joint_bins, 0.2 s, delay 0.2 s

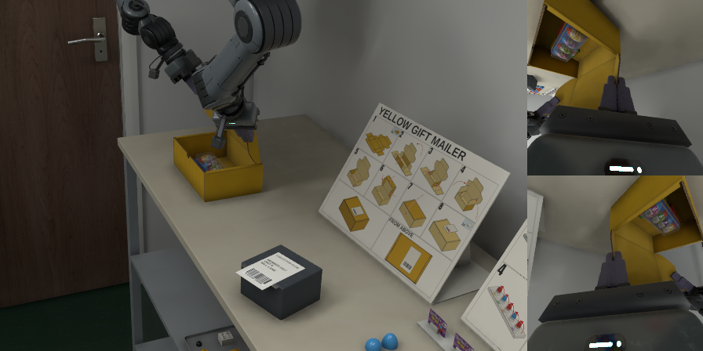R joints 21 58 -108 115 34 -27 25, 236 -151 180, 51 44 -74, -75 64 -14, 2. L joints 1 58 -81 116 24 -25 19, 236 145 179, 51 -44 -74, 75 65 13, 5. Torso joints 745. Base. Camera -409 -1643 863, 38 82 -44, 91 -40 4

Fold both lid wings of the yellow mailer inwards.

115 114 131 124 159 118 127 0 116 114 129 125 158 123 125 0 128 128 128 128
